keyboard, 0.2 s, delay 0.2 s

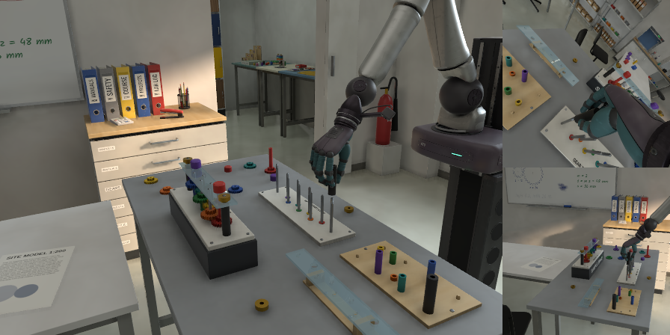R 194 374 929, 0 100 0, -78 0 -63, 13, tips 14 33 124, 21 59 125, 4 61 125, -12 55 122, -28 58 109. Base. Camera 532, -1 34 94, 100 4 0

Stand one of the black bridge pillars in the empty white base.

> f5 s2 x13
